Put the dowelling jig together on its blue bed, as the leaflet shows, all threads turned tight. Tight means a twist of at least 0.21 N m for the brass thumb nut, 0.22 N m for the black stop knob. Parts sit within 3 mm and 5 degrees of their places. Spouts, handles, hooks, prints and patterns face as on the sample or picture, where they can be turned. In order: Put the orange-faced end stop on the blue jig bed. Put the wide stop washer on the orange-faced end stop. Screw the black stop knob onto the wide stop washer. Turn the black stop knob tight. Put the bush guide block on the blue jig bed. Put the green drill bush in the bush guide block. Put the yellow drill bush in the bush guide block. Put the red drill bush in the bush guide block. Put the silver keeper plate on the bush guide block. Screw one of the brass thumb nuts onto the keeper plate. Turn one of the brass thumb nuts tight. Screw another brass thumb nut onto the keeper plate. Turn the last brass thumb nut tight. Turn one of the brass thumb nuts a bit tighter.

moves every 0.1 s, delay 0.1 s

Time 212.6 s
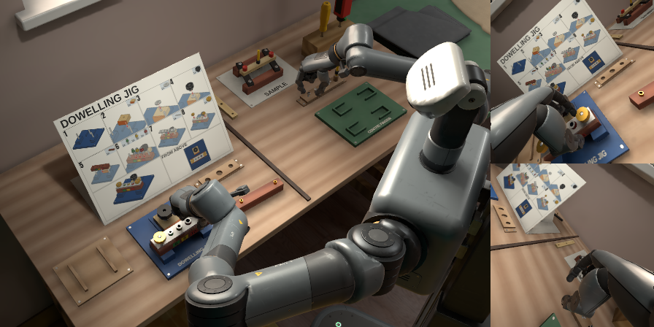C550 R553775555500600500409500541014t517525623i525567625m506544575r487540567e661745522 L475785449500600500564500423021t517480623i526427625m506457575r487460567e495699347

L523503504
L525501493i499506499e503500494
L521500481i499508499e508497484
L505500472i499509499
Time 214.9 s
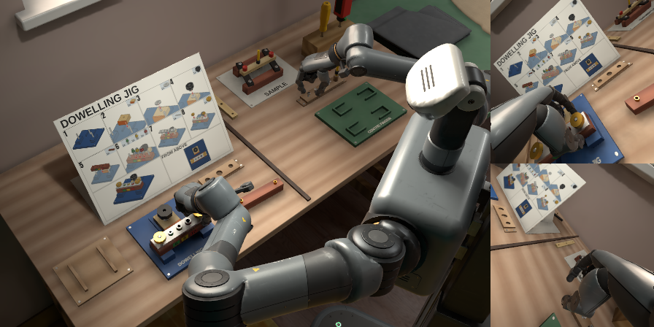C550 R554775555500600500409500541014t517525623i525567625m506544575r487540567e661745522 L477785452500600500564500423022t517480623i526425625m506457575r487460567e494700350

L519501498i499510498
L524501490
L522501480i499513498
L504500471
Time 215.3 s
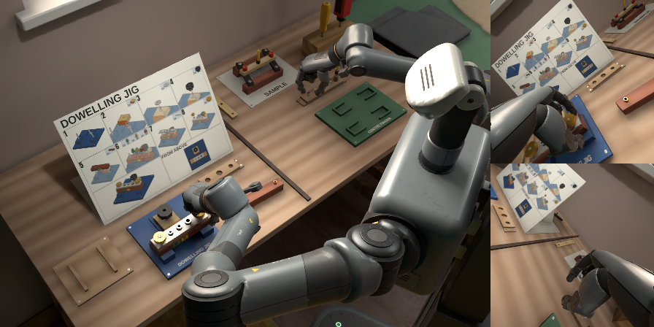C550 R554776555500600500409500541014t517525623i525567625m506544575r487540567e661745522 L483786451500600500564500423022t517480623i526426625m506457575r487460567e494701349

L486500471i500500501
L474498487i501494501e507492490
L472495506i501493501e497492508
L482496518
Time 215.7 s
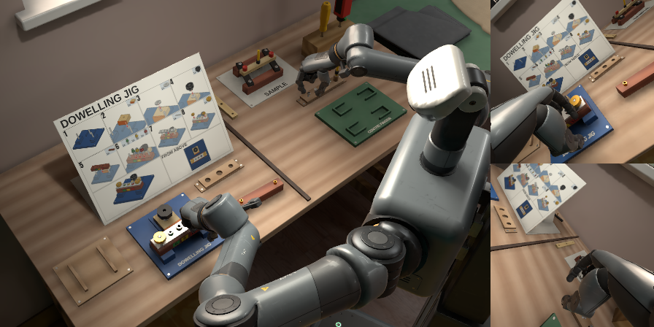C550 R553775554500600500409500541014t517525623i525567625m506544575r487540567e661745522 L480785441500600500564500423018t517480623i525433624m506457575r487460567e499699340

R501501501 L496500522
L505502519i500499500
L512504514
R500499500 L519504509i500499500
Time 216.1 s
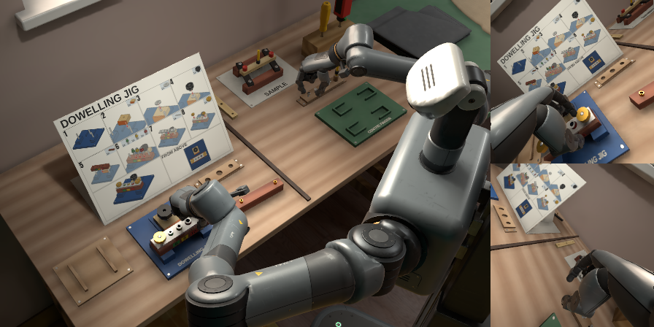C550 R554775555500600500409500541014t517525623i525567625m506544575r487540567e661745522 L475785449500600500564500423021t517479623i526428625m506457575r487460567e495699348

L523502504i500503500
L525501493
L522501481i499508500
L505501472i499510499e512495477
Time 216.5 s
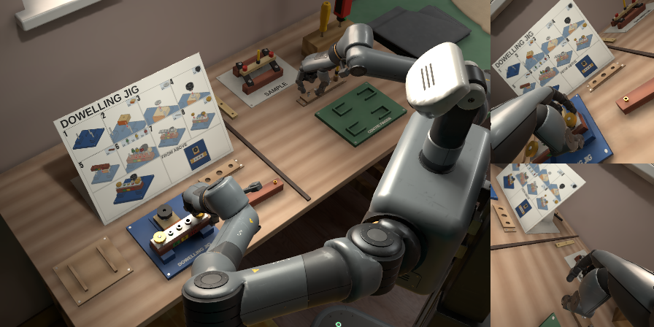C550 R554775555500600500409500541014t517525623i525567625m506544575r487540567e661745522 L483786451500600500564500423024t517480623i526421625m506457575r487460567e494701349

L485500470
L474497487i500501500
L472495506i500498500
L482496518i500497500
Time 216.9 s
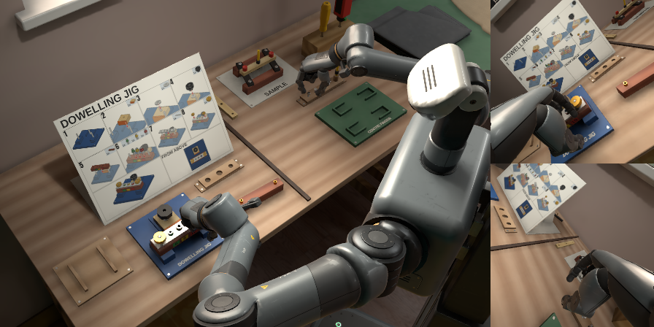C550 R554775554500600500409500541014t517525623i525567625m506544575r487540567e661745522 L480785441500600500564500423020t517480623i526431625m506457575r487460567e499699341

L496499521i500498500
L506503517
L511504513
L518504509
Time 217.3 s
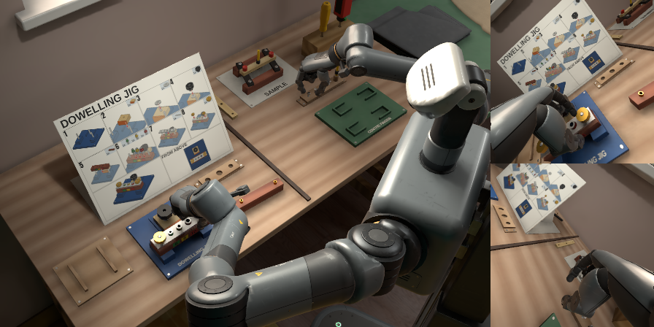C550 R553775555500600500409500541014t517525623i525567625m506544575r487540567e661745522 L475785449500600500564500423021t517480623i526427625m506457575r487460567e495699347

L523503504e498501504
L526502493i499507499
L522501481i499510499
L504500472i499509499
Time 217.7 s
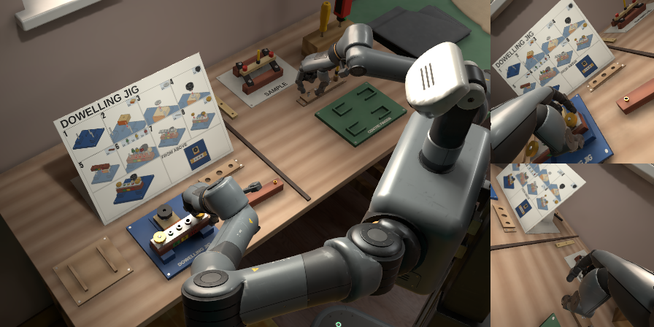C550 R554776555500600500409500541014t517525623i525567625m506544575r487540567e661745522 L483786451500600500564500423024t517480623i526422625m506457575r487460567e494700349

L486500471
L474498486i500499500
L472495506
L482496519i500497500
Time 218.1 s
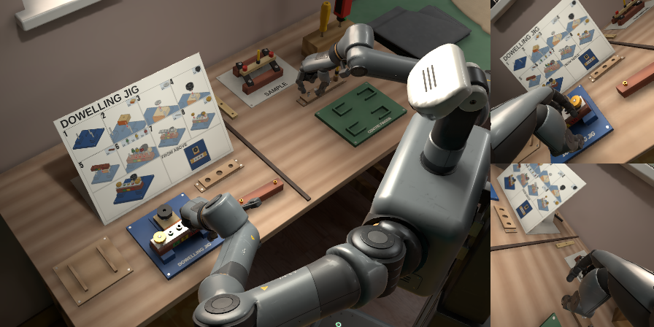C550 R554775554500600500409500541014t517525623i525567625m506544575r487540567e661745522 L480785441500600500564500423020t517480623i526431624m506457575r487460567e499699340

L496499521e490498520
L506502517
L510504513t500501500i500498500
L510504511500497500500i500497501
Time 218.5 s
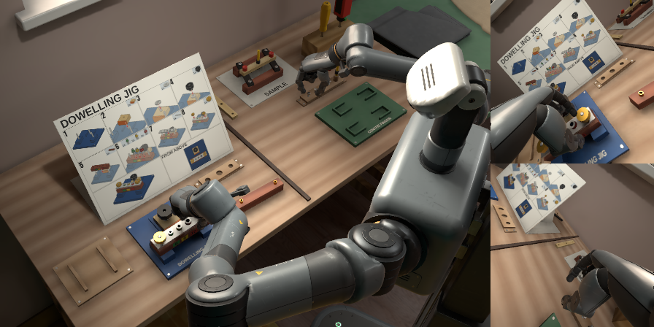C550 R553775555500600500409500541014t517525623i525567625m506544575r487540567e661745522 L475784449500600500564500423021t517480623i526429624m506457575r487460567e495698347

L508501510500492499500
R502501501 L503496510500483500500
R501500500 L500493508500475500500i500502500
L499492504500470500500e493500524
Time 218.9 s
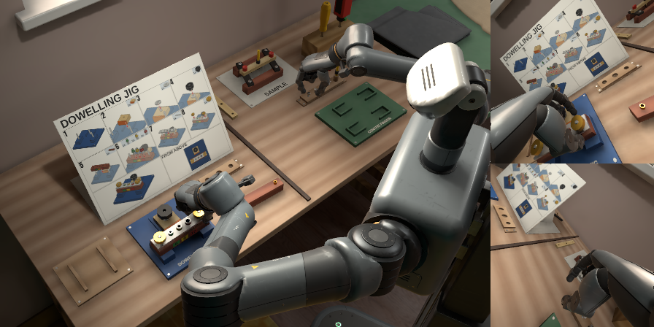C550 R554775555500600500409500541014t517525623i525567625m506544575r487540567e661745522 L477784453500600500574500433023t517480623i526425625m506457575r487460567e493701353

L499492501500469500500e494498525
L500493501500476500500e496499520
L500496500500483500500e497500514
L500498499500491501500
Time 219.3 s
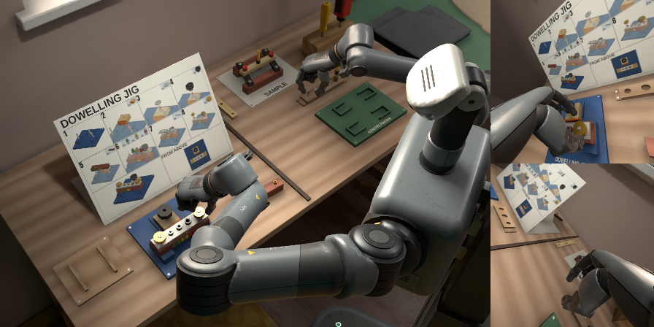C550 R554775555500600500409500541014t517525623i525567625m506544575r487540567e661745522 L477781455500600500595500469023t517480623i526426625m506457575r487460567e490700362

hold
hold
hold
hold
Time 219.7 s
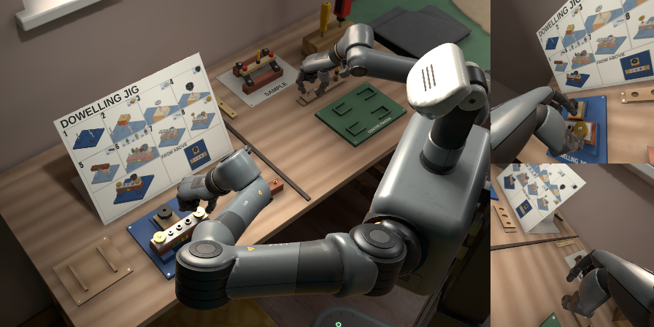C550 R554775555500600500409500541014t517525623i525567625m506544575r487540567e661745522 L477781454500600500597500477023t517480623i526426625m506457575r487460567e490701364

Lt500503501i500496501m500500503
Lt500512502i501486502m500497519
Lt500523501i502477501m500477540
Lt500527498i502477498m500452544
Lt500520497i502482496m500449528
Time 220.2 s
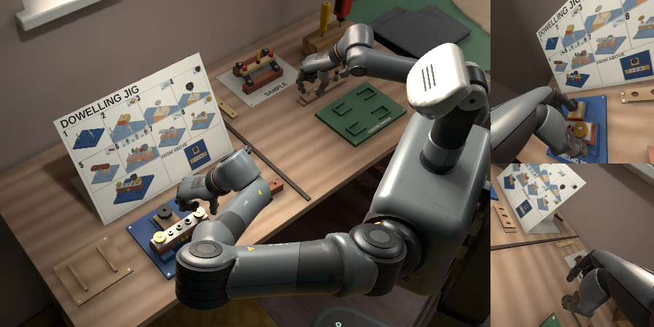C550 R554775555500600500409500541014t517525623i525567625m506544575r487540567e661745522 L477781454500600500597500477056t517498625i528407627m506445608r487460567e490701364

Li501491497m500459508
Lm500478500
Lm500490499
hold
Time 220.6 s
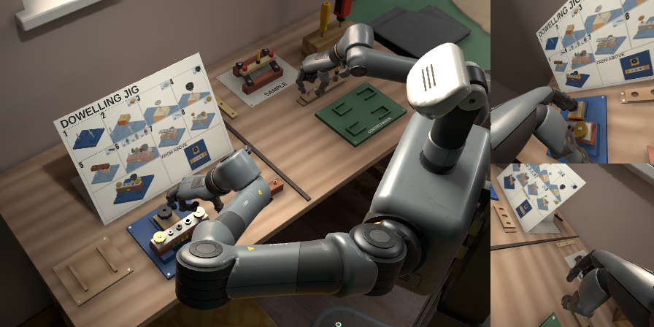C550 R554775555500600500409500541014t517525623i525567625m506544575r487540567e661745522 L477781454500600500597500477096t517512622i529394623m506394625r487460567e490701364

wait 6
Lt500491502i499507502m500503500
L500501500t500489502i499510502m500505500
L500503500i499508501m500505500
L500503500t500495500i500504500m500505500
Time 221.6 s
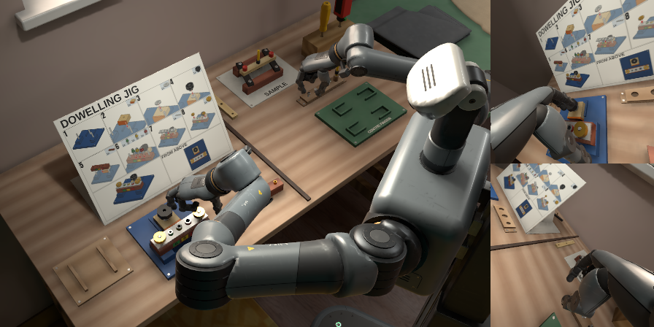C550 R554775555500600500409500541014t517525623i525567625m506544575r487540567e661745522 L477781454500600500597500477088t517504624i528402625m506397624r487460567e490701364

L500503501t500496500i500503500m500505500
L500503501t500496500i500504500m500505500
L501503500t500495500m500505500
L501503500t500495500i500503500m500505500
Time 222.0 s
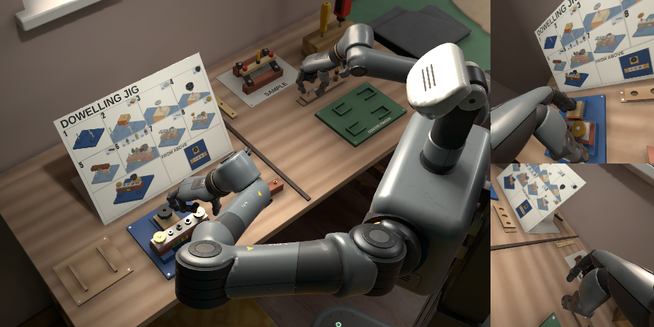C550 R554775555500600500409500541014t517525623i525567625m506544575r487540567e661745522 L477783455500600500597500477077t517499624i528407625m506403624r487460567e489702364

L501504500t500496500i500504500m500505500
L500504500t500496500m500505500
L500503500t500496500i500504500m500505500
L500503500t500496500i500504500m500505500
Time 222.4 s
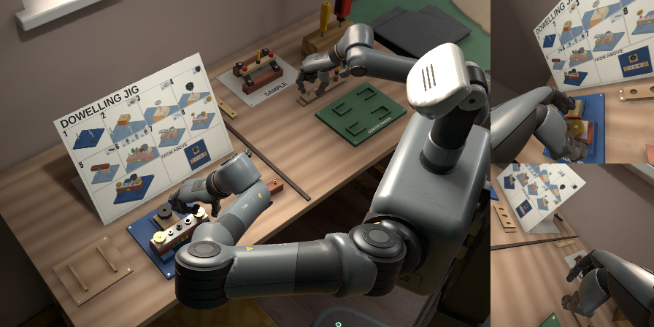C550 R554775555500600500409500541014t517525623i525567625m506544575r487540567e661745522 L477784455500600500597500477067t517493624i527411625m506409624r487460567e489702365

L501503500t500496500i500504500m500505500
L501503500t500496500i500504500m500505500
L500502500t500496500i500504500m500505500
L500502500t500497500i500504500m500505500
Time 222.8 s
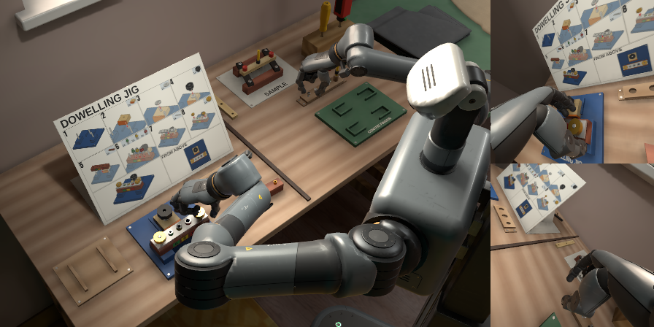C550 R554775555500600500409500541014t517525623i525567625m506544575r487540567e661745522 L478785455500600500597500477056t517489624i527416625m506416624r487460567e489703365

L500501500t500497500i500504500m500505500
Lt500497500i500505500m500505500
Lt500496500i500505500m500505500
Lt500496500i499506500m500505500
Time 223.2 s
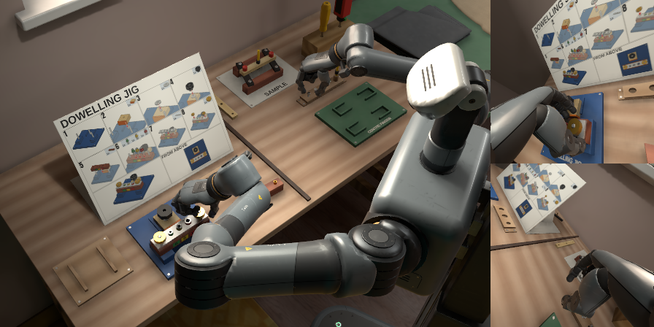C550 R554775555500600500409500541014t517525623i525567625m506544575r487540567e661745522 L477786455500600500597500477047t517485624i526422625m506422625r487460567e489704365

Lt500496500i499506500m500505500
Lt500496500i499506500m500505500
Lt500496500i499506500m500505500
Lt500496500i499506500m500505500
